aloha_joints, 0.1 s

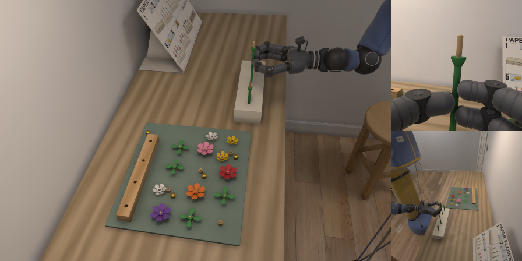R joints 33 68 -99 113 63 -5 140, 655 -355 176, 95 31 0, 31 -95 0, 1, tips 0 -14 158, 15 10 160, -15 9 160. Torso joints 904. Base. Camera 427 575 817, 31 -63 -71, -92 -38 -6
[0.568, 1.185, -1.730, 1.975, 1.096, -0.092, 2.451, 0.01, 0.000, -0.014, 0.158, 0.015, 0.010, 0.160, -0.015, 0.009, 0.160, 0.904, 0.000, 0.000, 0.000]

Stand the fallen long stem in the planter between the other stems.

[0.552, 1.165, -1.726, 1.942, 1.106, -0.084, 2.457, 0.00, 0.000, -0.011, 0.157, 0.015, 0.009, 0.159, -0.015, 0.005, 0.158, 0.904, 0.000, 0.000, 0.000]
